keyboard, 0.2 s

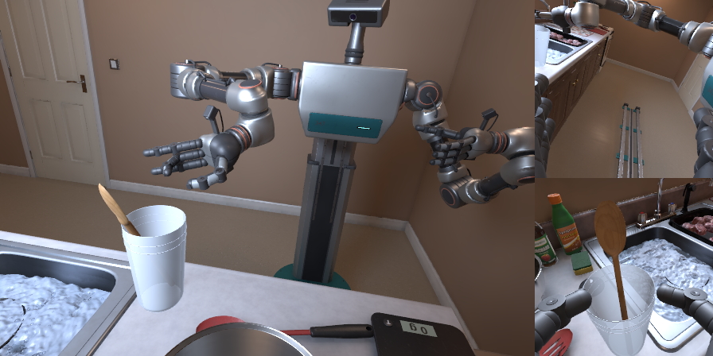R -150 229 505, -60 30 -75, -78 0 62, 55, tips 0 -37 134, 23 100 132, 0 36 136, -23 100 132. L 455 186 773, -99 7 12, 10 -23 97, 126, tips 0 76 145, 23 -74 147, 0 -74 147, -23 -74 147. Camera 471, 3 39 92, 100 -8 0

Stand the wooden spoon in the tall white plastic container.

R> d18 r16 w23 x1
